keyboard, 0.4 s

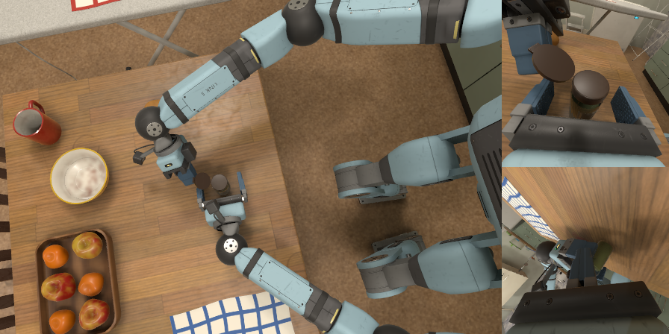R -164 837 151, 37 71 -60, 2 64 77, 0. L -91 863 145, -20 21 96, 98 0 20, 94. Camera 920, -1 98 21, 100 1 0

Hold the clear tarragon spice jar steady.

R> f1 L> x44
